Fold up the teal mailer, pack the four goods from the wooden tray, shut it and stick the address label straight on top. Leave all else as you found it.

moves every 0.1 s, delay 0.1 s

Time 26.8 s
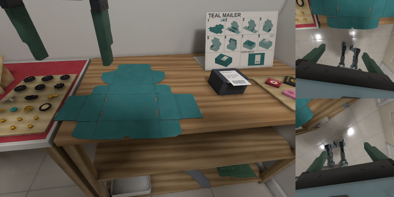C540 R561525271500600500599500483110e621508240 L467523303501600500598499483110e397498284 E510540

hold
R500498500 L500498500e501502503
R500493499e500494499 L500493499e503506509
R500487499e499488498 L500487499e506506512
R500482500e498482497 L500482500e507500510
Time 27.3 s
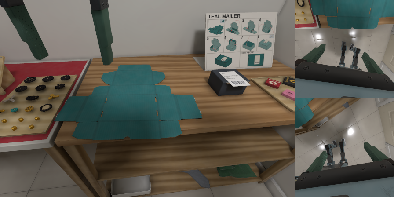C540 R561525272500600500599500483110e621508241 L467523303501600500598499483110e398501286 E510540

R500477500e497479498 L500477500e505489504
R500474499501500500500e497477498 L500475499501500500500e503480498
R500477499e498479497 L500477499e501478496
R500480500e498480497 L500479500e501479496
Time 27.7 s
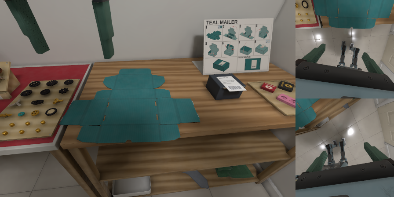C540 R561523273500600501598500483110e621508242 L467521305501600501598499483110e400505290 E510540

R500482501e499481498 L500481501e501481497
R500481500e499480498 L500481500e500480497
R500479500e499478497 L500479500e500479497
R500478500e498477497 L500478500e500478497
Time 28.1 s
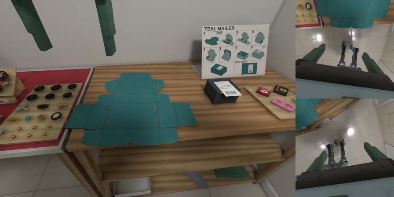C540 R562523276500600501599500483110e621508243 L467521307501600501598499483110e401505291 E510540

R500477500e498477497 L500477500e500477496
R500477500e498478497 L500477500e500477496
R500479500e499479497 L500479500e500479497
R500479499e499479497 L500480499e500479497
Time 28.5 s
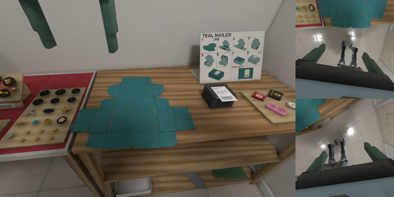C540 R562523279500600501598500483110e620508244 L468521310501600501598499483110e402505292 E510540

R500479500e498478497 L500478499e500478496
R500478500e498478497 L500478500e501478496
R500480500e498479497 L500481501e501480497
R500485501e499481497 L500486501e500483498
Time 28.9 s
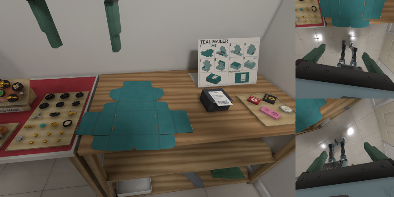C540 R563524283500600501598500483110e620509247 L469522314501600501598499483110e403506295 E510540

R500492502e500486497 L500492502499500500500e499488498
R500499502499500500500 L500499502
hold
hold
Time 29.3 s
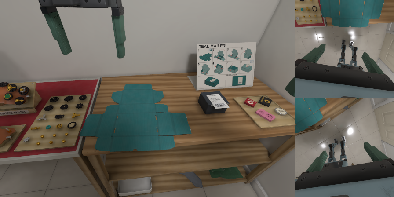C540 R563529287500600500598500483110e621510249 L469527318501600499598499483110e403508298 E510540

hold
hold
B501500501
B508498505
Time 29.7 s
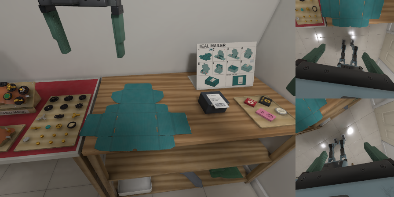C540 R563528286500600500598500483110e621510250 L469526318501600500598499483110e403508297 E510540

B521494513
B536490522
B547487530
B555485534
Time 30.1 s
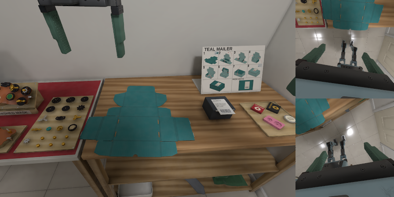C540 R563528286500600500598500483110e620510247 L469526318501600500598499483110e403508297 E510540

B556484535
B553486534
B545488529
B534491522
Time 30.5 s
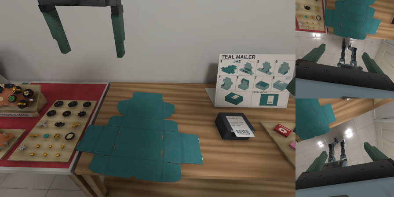C540 R563528286500600500598500483110e620510245 L469526318501600500598499483110e403508295 E510540

B519495512
hold
hold
hold
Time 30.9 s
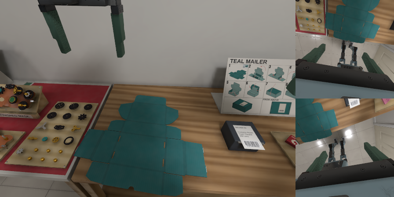C540 R563528286500600500598500483110e621510249 L469526318501600499598499483110e403508297 E510540

hold
hold
hold
hold
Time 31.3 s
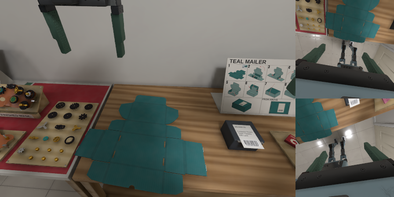C540 R563528286500600500598500483110e621510249 L469526318501600500598499483110e403508297 E510540

hold
R500500500 L500500500 E499504
E497515
E496525
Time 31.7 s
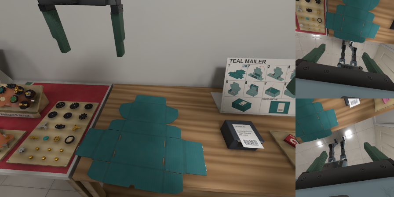C541 R563528287500600500599500483110e621510250 L469526318501600500599499483110e403508297 E510541

E496525
hold
hold
hold
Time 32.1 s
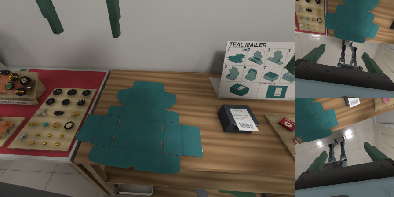C546 R562526289500600500599500484110e620508253 L468524318501600500599499484110e402506297 E509546

hold
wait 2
L521505493492493489494e497495496
L538508487485486479500e494496495
L529505491488489483500e494500497
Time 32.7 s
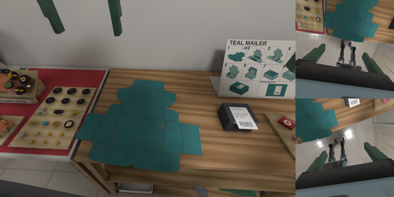C546 R562526289500600500599500484110e620508253 L473525317512599493599488492104e401504296 E509546

L511502497
hold
hold
hold
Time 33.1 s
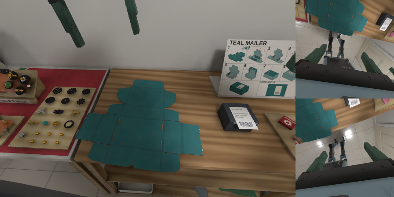C546 R562526289500600500599500484110e620508253 L478526315522597487597477499104e400505296 E509546

hold
L520498494490491489493
L539495488479481479487
L545490488472477477500
L543483491469477477493e497518507
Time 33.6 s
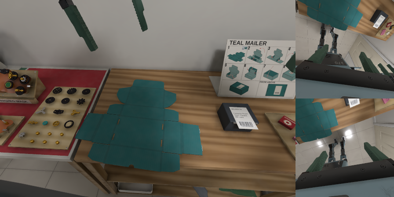C546 R562526289500600500599500485110e620508253 L488524312543586474590462522091e400510298 E509546

L540476496467476478500e496516505
L536472502464475480494e496517505
L531469510462475482500e496518505
L526467519460475483493e495518504
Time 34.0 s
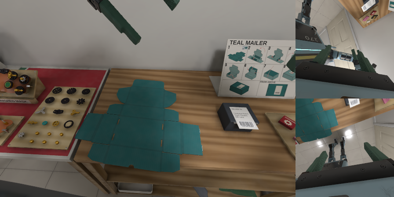C546 R562526289500600500599500484110e620508253 L503515310573556461565460564078e399515300 E509546

L520467527458476483500e494517503
L514470534456477484494
L509473542455477485500
L503477549454478485493
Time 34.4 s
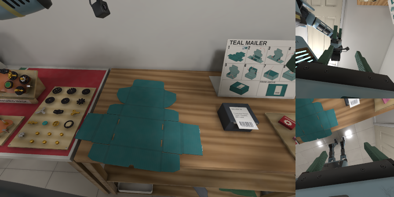C546 R562526289500600500599500485110e620508253 L512500324596509473526507596065e397523302 E509546

L497485556454478486500
R495501500499500502493 L492494560453479486494
R470503501495503515500e498497501 L486503563452479485500
R442504502490506529492e496501507 L481513565452480485493
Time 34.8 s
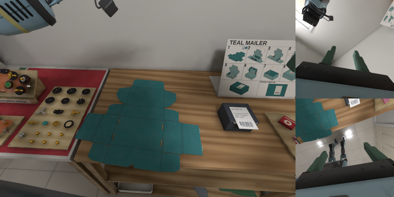C546 R560526289497600499599503484103e620508254 L510495348598481509506566574052e394529302 E509546

R430498502486509535500e495509514 L476523564452480485500
R430491502482512537493e495515517 L472534563451479485494
R435480505480515537500 L469543558452478485500
R440472509477517536492 L465551552453478485493
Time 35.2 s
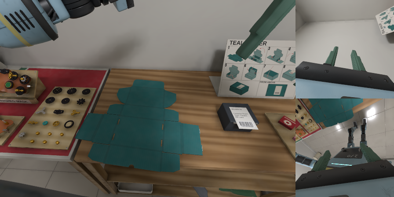C546 R535525289454587484586539468088e618511258 L501505372586481546510597523039e393531301 E509546

R446466516475518534500 L462562544453477485500
R453462523473520533493e493517515 L460569537453476485494
R462460532471521532500e495516513 L459576526454475486500
R471461540469522530493 L458578515455474487493
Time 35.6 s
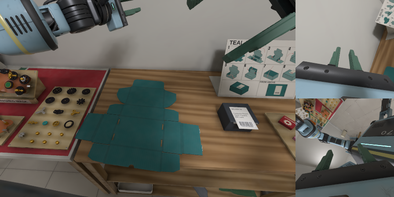C546 R512512295415547477549555432073e615518265 L485530391563508577535586462026e391533300 E509546

R480466549466523528500 L457582502456473488500
R487471557465524527492 L457582491457472490494
R496480564463525526500 L458581479457471492500
R504489569462525525493e496511507 L459577469458470494495e498508499
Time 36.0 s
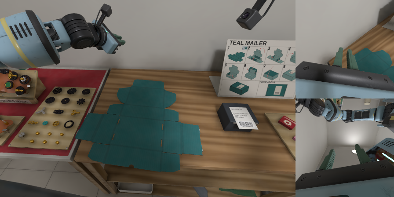C546 R502497315400502497504524403058e613525271 L467565393537552577568542440013e388538299 E509546

R512502572461525523500 L461572458459470497500e497506498
R518513573460526521493 L462566449459470499494e497507498
R523529572459526520500 L464557440460470502500e497508498
R526541568459526519492 L468550439463472504500e498509499
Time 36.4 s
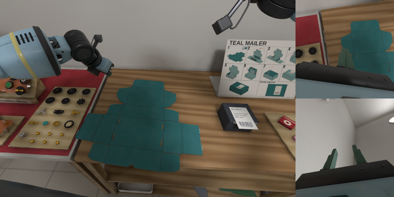C546 R505497345410480539470464412044e611528273 L450596376513589544593505463000e387542298 E509546

R529556562458526517500 L480553461477483503500e501516501
R532567553457527515493 L492559487491494502500e506523503
R533577542457527513500 L497557501e509524504
R534584530457527512493 L496546505e509520503
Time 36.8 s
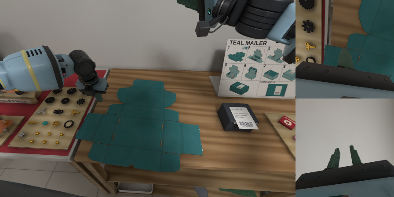C546 R517519371435498576461415465029e608525275 L441619359502599512599500488000e387548298 E509546

R533591515456527510500 L497527504
R530593500457526507492 L499509502
R528594485457525504500
R527592471456525502495e485499509
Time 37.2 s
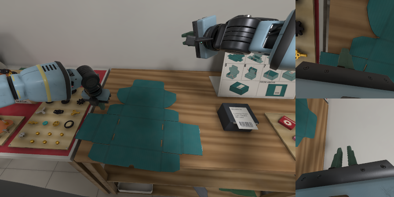C546 R532562378469550581477413544014e600519278 L440632360501599512599500488000e389554299 E509546

R524584458456524500500e485505511
R521578446456523498492e487511511
R517567436457522496500e489514510
R514559434460519494500e491518509
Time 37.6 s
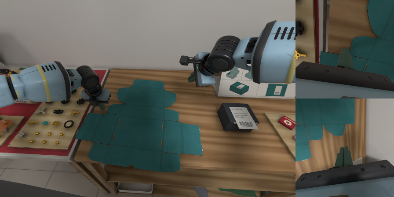C546 R543597359493591541501458591000e595523282 L440632360501599512599500488000e389554299 E509546

R508559456474511496500e490528512
R503560485490504498500e490533511
R501557500e489533510
R500548503e490529507
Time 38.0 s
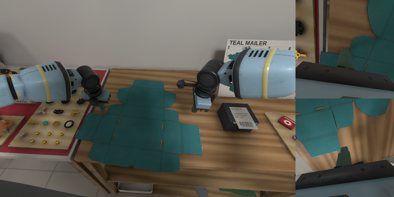C546 R546619345502599512513487598000e592532286 L440632360501599512599500488000e389554299 E509546

R500528503e494518504
hold
R500500500
hold
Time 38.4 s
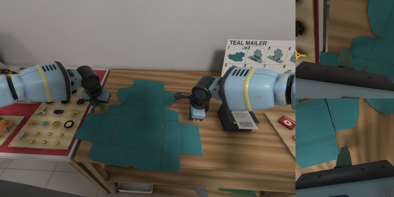C546 R546632346502599512513487598000e589540287 L440632360501599512599500488000e389554299 E509546

hold
Le499507498
Le498514496
Le498517495
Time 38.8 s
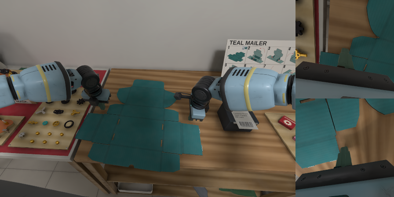C546 R546632345502599513513487598000e589539287 L440632360501599512599500488000e389555299 E509546

Le499517495
Le499518495
Le500518495
Le501518495
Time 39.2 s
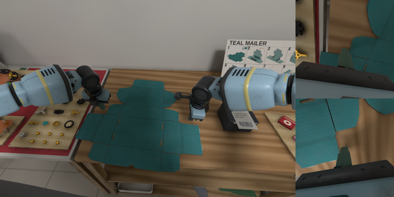C546 R546632346502599513513487598000e589540288 L440632360502599512599500488000e389563297 E509546

Le502515495
hold
hold
hold
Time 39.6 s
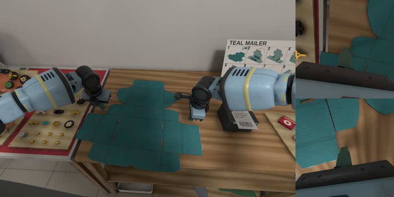C546 R546632346502599513513487598000e589540288 L440632360502599512599500487000e389569295 E509546

hold
R496508501 L499509501
R494516501499500500500 L498517501
R495516499 L499516499
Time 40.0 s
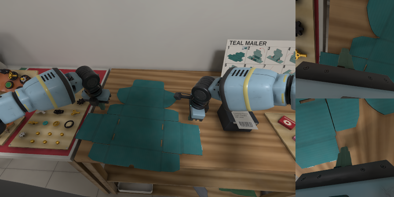C546 R545633346502599513513487598000e588541288 L440633361502599512599500487000e389569295 E509546

R498508499 L501508497
R498504496501498501500 L502504486500498500500
R497504493500496501500 L504504475499496500500
R503504490499495500500 L510504471499496500500
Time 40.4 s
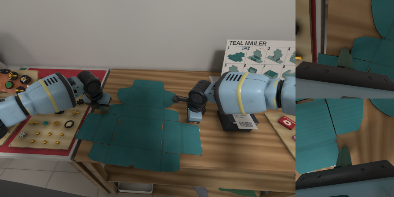C546 R544637346501599513512487598000e587543288 L440637359502599513599500489000e389571294 E509546

R512505488499496500500e517506493 L519504472499496500500
R525505488499497500500e525507489 L527505475499497500500
R534503490499497499500 L530503480498498499500
R527496496 L519496490498499499500
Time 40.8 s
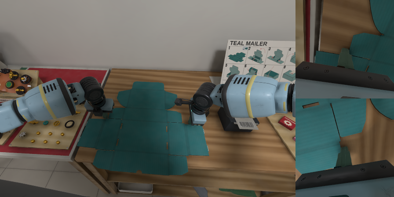C546 R548637343500599513506487599000e594544286 L446637349500599514600501495000e388572293 E509546

R513488499499499499500 L506488500499499497500
R495480486 L497482507500499487500
R483480468500500500524e509479494 L497484506500499475500
R468485465501500500500e498481500 L497484505500498469500
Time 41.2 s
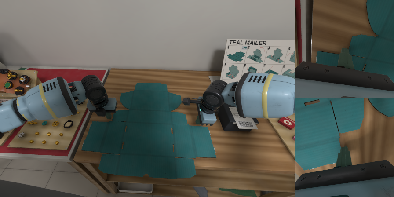C546 R553632339500599512504488599000e599540282 L450633348508599512600493497000e386572291 E509546

R455492471502500500540e484488508 L499483506500498468500
R445496475502500500530e472494514 L499482508500498468500
R440498474501500500538e466496516 L497483508500498468500
R439497474502500500500e459499517 L497482508500497468500
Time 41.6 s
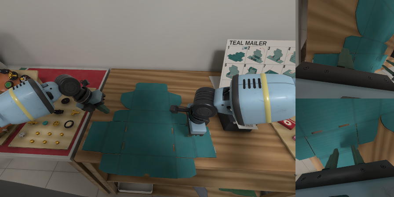C546 R536628326500599515504485599045e594535285 L450626350551585513586449499000e375572282 E509546

R439497474502500500531e457499515 L498482507500498469500
R439497475502500500500 L499482507500498469500
R440498476502500500527 L499483508500498468500
R445501476502500500500 L500486507500498468500
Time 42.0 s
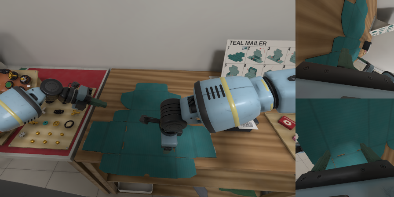C546 R510627315501598518504482598090e576534291 L449617354583553516554416502000e373578275 E509546

R452502478e457505505 L502488508500498470500
R469508481e469506502 L505494511500499480500
R486513486 L509501516500500491500
R496514493501500501500 L516509522
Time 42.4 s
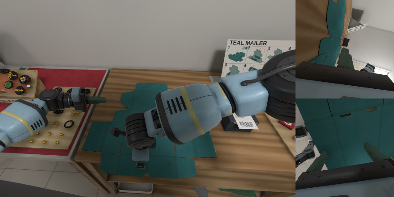C546 R491628305501598520504480598110e558537294 L449613358597516518516401503000e380589274 E509546

R500514497 L521519523
R500511499506500500500 L514513515
R500507499511500499500 L505505505
R499504499509500499500
